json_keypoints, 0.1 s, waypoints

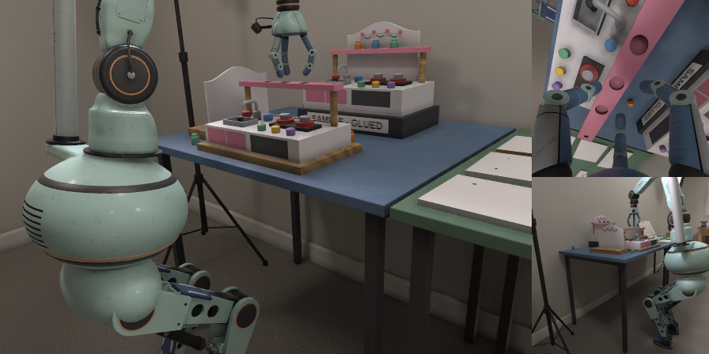R 385 -99 968, 0 0 -100, 100 -4 0, 63, tips 0 -38 147, 34 20 147, -34 20 147. Base. Camera -454 -860 1060, 65 69 -32, 71 -70 -7
{"arm": {"points": [384.3, -99.3, 1088.2, 343.6, -97.3, 968.1, 426.1, -100.3, 968.4], "thumb": [0.0, -38.5, 146.6], "index": [34.4, 19.9, 146.9], "middle": [-34.3, 19.9, 146.8]}, "base": [0.0, 0.0, 0.000]}

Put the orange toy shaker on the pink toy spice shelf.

{"arm": {"points": [398.8, -114.7, 1093.5, 364.4, -113.7, 973.4, 434.1, -114.7, 973.6], "thumb": [0.0, -31.2, 146.4], "index": [27.3, 16.1, 146.7], "middle": [-27.3, 15.9, 146.6]}, "base": [-0.2, 0.4, 0.000]}
